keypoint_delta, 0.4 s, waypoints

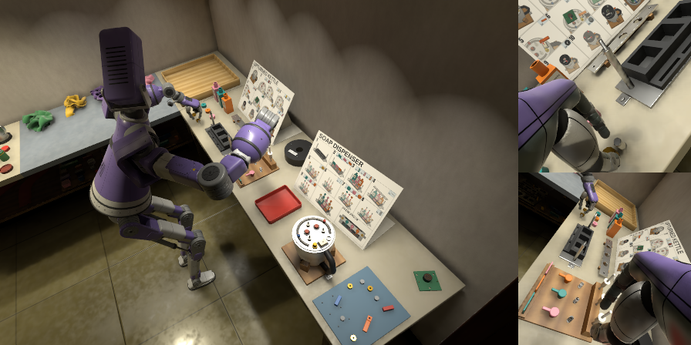R -95 890 971, 0 100 0, -32 0 95, 10, tips 15 29 124, 15 65 126, 7 43 74, -10 40 66. L -489 1112 1487, 0 100 0, -99 0 -15, 12, tips 15 -26 125, 16 -63 125, 6 -44 75, -10 -41 66. Base. Camera 1151, -8 74 67, 99 11 0

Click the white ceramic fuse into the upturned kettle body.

R500500500502500496499500505t500500500i501499500m500500500r500500500 L509524497505500502496500500t500499500i500499500m500500499r500500500 B500500500
